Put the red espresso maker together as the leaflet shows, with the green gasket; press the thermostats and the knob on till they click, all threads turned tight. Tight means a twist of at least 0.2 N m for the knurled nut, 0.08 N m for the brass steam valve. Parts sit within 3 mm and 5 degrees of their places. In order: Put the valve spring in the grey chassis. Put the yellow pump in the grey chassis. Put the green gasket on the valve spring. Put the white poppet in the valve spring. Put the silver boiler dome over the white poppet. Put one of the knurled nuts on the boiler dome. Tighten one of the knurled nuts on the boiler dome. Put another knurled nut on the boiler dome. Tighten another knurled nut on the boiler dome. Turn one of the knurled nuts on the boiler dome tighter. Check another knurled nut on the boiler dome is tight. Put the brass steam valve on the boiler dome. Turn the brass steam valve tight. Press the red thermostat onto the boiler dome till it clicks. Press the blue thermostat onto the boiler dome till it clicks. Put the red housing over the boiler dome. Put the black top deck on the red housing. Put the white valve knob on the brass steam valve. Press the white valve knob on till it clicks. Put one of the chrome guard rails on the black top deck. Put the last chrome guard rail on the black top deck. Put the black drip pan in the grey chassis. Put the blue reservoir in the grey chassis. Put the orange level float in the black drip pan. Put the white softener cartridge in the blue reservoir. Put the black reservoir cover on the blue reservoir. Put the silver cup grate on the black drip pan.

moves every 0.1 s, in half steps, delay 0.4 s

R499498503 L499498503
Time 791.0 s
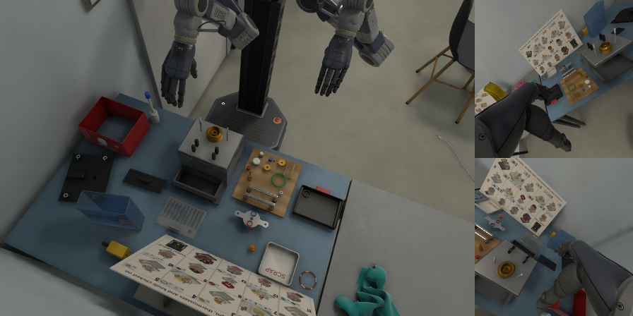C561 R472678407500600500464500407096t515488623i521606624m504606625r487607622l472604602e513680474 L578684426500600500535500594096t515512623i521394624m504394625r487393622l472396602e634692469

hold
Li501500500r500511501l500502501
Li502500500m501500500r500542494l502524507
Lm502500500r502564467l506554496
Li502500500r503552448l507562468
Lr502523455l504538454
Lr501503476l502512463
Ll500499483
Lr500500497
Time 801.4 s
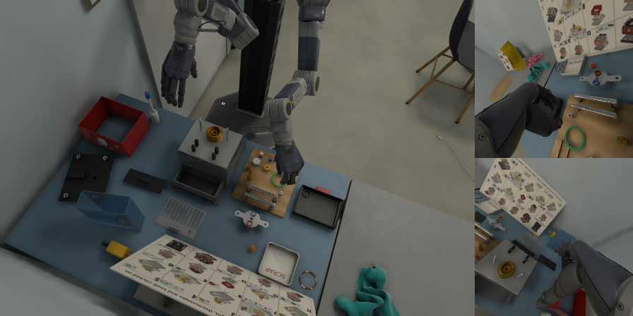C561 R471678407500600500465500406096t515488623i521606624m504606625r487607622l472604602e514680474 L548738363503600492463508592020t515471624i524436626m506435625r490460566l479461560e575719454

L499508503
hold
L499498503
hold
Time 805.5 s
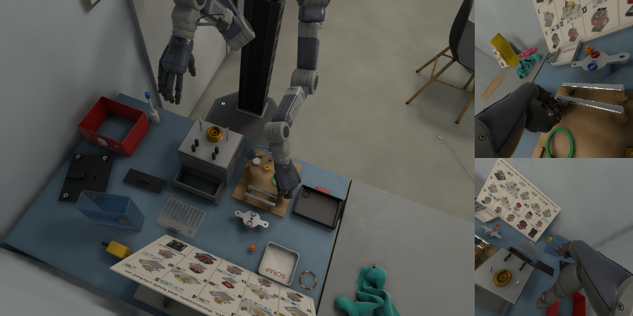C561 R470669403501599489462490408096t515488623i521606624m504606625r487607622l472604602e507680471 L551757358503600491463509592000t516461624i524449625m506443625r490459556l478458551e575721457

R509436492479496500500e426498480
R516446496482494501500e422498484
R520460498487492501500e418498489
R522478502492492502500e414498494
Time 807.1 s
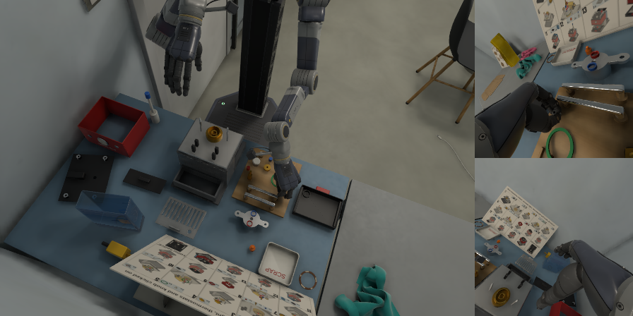C561 R476664401499599483470484406096t515488623i521606624m504606625r487607622l472604602e444676469 L550757358503600491463509592000t515461624i524449625m506443625r490457556l478458551e575721457

R492520509507504501500e488498507
R497508506e495498503
R500500504e498500501
hold
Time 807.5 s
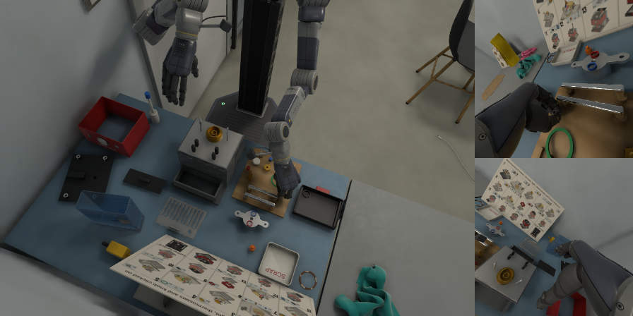C561 R472677406500600499465499406096t515488623i521606624m504606625r487607622l472604602e436675473 L550757358504600491463509592000t515461624i524449625m506443625r490457556l478458551e575721457

hold
hold
hold
hold
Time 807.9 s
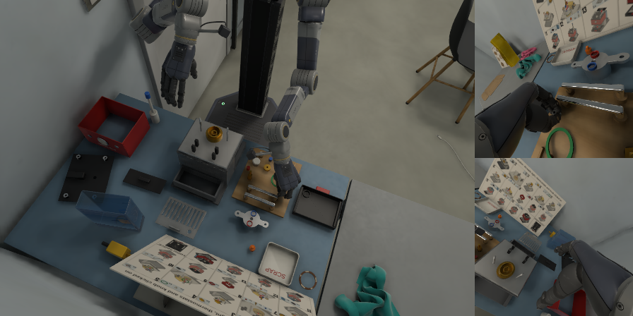C561 R471678407499600500464500407096t515488623i521606624m504606625r487607622l472604602e436675473 L550757358503600491463509592000t515461624i524449625m506443625r490457556l478458551e575721457

R500498504
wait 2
R498500505 L499494503
R489508520498496501500 L499474503
R478520538494490501500 L501448502
R469544554492486502500 L501422502e504482475
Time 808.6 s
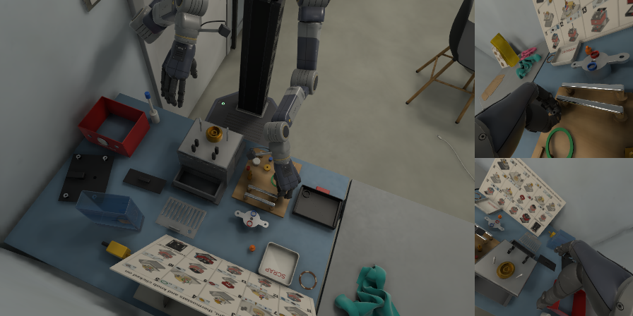C561 R472678407499600500464500407096t515488623i521606624m504606625r487607622l472604602e436675473 L550757358503600491463509592000t515461624i524449625m506443625r490457556l478458551e575721457

R461564566490484503500 L499404503e505476468
R459572569488482502500 L498398504500510500500
R461574568488482502500 L498398504502520499500
R462574567488482502500 L492398507502524499500
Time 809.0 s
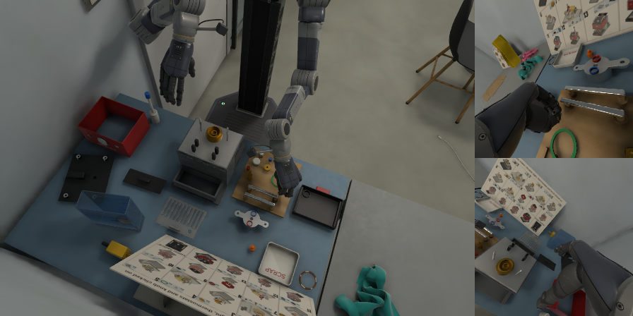C561 R467683414498600496471496405096t515488623i521606624m504606625r487607622l472604602e430683481 L551747358503600491463510592000t515461624i524449625m506443625r490457556l478458551e575720455

R461574568488482502500e506592639 L486400512500528500500
R462574570488482502500e530588651 L473406522500530500500
R462570567488482500500 L459414530500530500500
R469556554490486499500 L444432539501530502500
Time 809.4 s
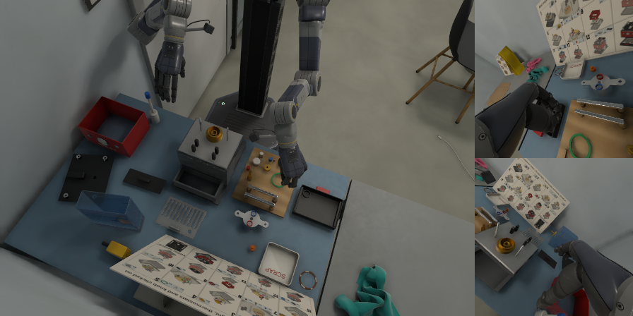C561 R459698427498599487483487402096t515488623i521606624m504606625r487607622l472604602e424704505 L550727358503600491472509596000t515461624i524449625m506443625r490457556l478458551e576714448

R478540538494490501500 L433450547501530502500
R489522520497494502500 L424468552500530500500
L420480554500530500500e481494495
L420484557500530500500
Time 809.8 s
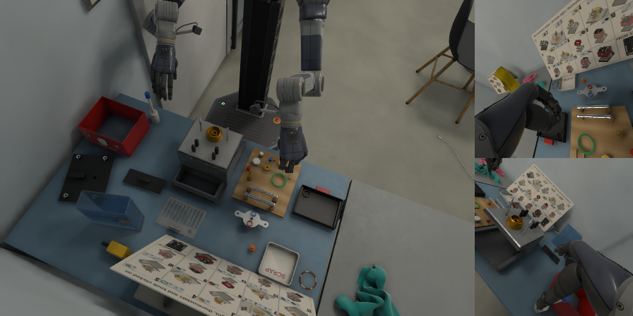C561 R450714442500597476497476403096t515488623i521606624m504606625r487607622l472604602e436722536 L540706365500600490498510600000t515461624i524449625m506443625r490457556l478458551e575709443

L421482559501528502500
L418482558501528502500i499504499m499511495
L418482558500530500500
L420488557500530500500
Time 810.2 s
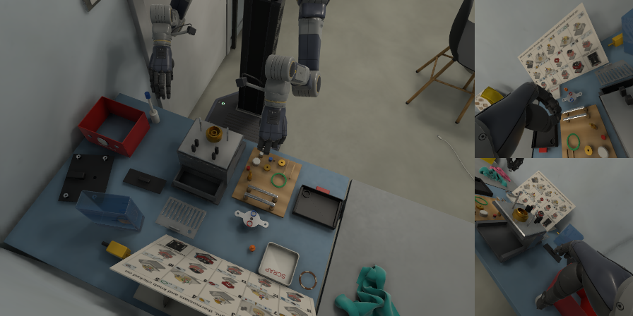C561 R449717444500597474500474403096t515488623i521606624m504606625r487607622l472604602e441725541 L525701375499600490518510598000t515461624i524449625m506443625r490457556l478458551e571708442

L421496556500530500500
L428520552501530502500
L440548544501528502500i498506497m501509495
L464568530500520500500e511532528
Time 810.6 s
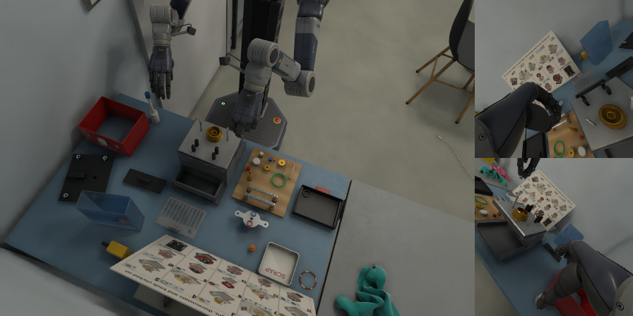C561 R449717444500597474500474403096t515488623i521606624m504606625r487607622l472604602e441725541 L504697390496600491542510590000t515461623i524448625m505445625r490457556l478458551e563706441

L485570513500512500500
L496552505
L501530502
L504514502
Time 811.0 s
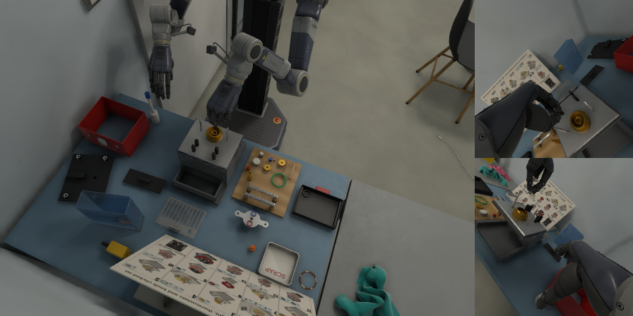C561 R449717444500597474500474403096t515488623i521606624m504606625r487607622l472604602e441725541 L491704398495600492558509581000t516461623i524448625m506444625r490457556l478458551e561711446

hold
hold
hold
hold
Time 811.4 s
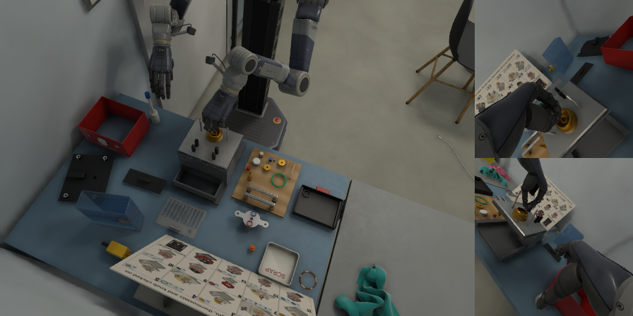C561 R449717444500597474500474403096t515488623i521606624m504606625r487607622l472604602e441725541 L490715399495600493561509579000t515461624i524448625m507444625r490457556l478458551e564715450

hold
hold
R503500501 L503498501
hold
hold
L503500501i498505498m499510495
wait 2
L504500502
L504504502
